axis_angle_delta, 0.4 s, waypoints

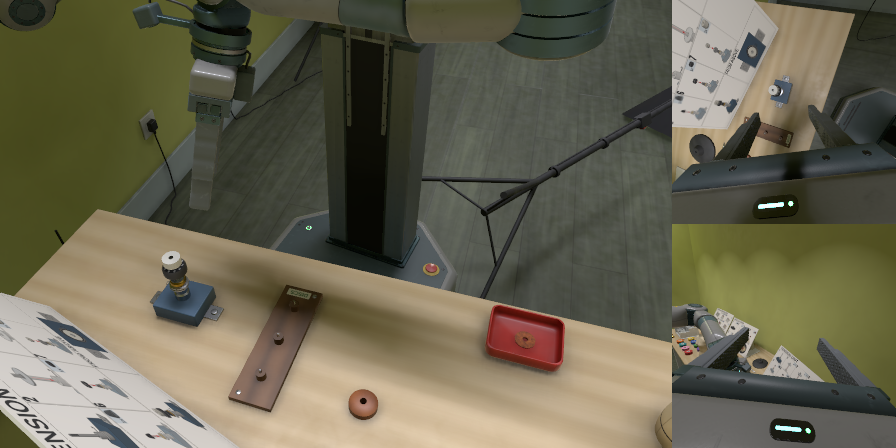R 520 -172 1388, 69 72 -7, 72 -69 0, 128. L 559 43 1003, 29 -12 -95, -83 -52 -19, 89. Camera 989 467 1463, -64 -34 -69, -45 89 -2

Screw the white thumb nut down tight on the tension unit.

done
